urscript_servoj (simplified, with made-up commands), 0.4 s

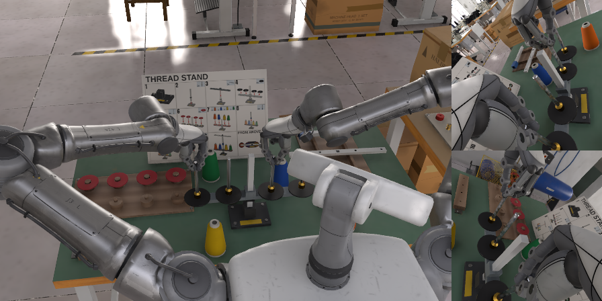R joints 116 59 -107 129 77 -33 49, 553 -28 221, 0 -2 -100, 59 81 -1, 0, tips 18 44 133, 25 54 134, 6 61 136, -11 46 60. L joints 111 81 -105 130 97 -36 16, 555 190 222, 0 1 -100, -59 81 1, 0, tips 18 -45 133, 26 -58 136, 6 -57 134, -11 -47 60. Torso joints 560. Base. Camera -358 210 1028, 76 -9 -64, -12 -99 -1
right: servoj([2.0193, 1.0384, -1.8704, 2.2474, 1.3459, -0.5726, 0.8507])
right: rq_move(255)
right: set_thumb([0.018, 0.044, 0.133])
right: set_index([0.025, 0.054, 0.134])
right: set_middle([0.006, 0.061, 0.136])
right: set_ring([-0.011, 0.046, 0.060])
left: servoj([1.9374, 1.4185, -1.8348, 2.2771, 1.6945, -0.6249, 0.2727])
left: rq_move(255)
left: set_thumb([0.018, -0.045, 0.133])
left: set_index([0.026, -0.058, 0.136])
left: set_middle([0.006, -0.057, 0.134])
left: set_ring([-0.011, -0.047, 0.060])
set_torso([0.560])
set_base([0.000, 0.000, 0.0000])

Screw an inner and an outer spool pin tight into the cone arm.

right: servoj([2.0005, 0.9267, -1.7857, 2.3309, 1.1009, -1.1079, 1.7948])
right: rq_move(254)
right: set_thumb([0.018, 0.054, 0.131])
right: set_middle([0.007, 0.055, 0.133])
right: set_ring([-0.011, 0.047, 0.060])
left: servoj([1.6354, 1.2966, -1.3803, 1.9495, 2.3149, -1.0632, -0.8222])
left: set_thumb([0.018, -0.054, 0.130])
left: set_index([0.025, -0.053, 0.134])
left: set_middle([0.006, -0.055, 0.133])
left: set_ring([-0.011, -0.046, 0.060])
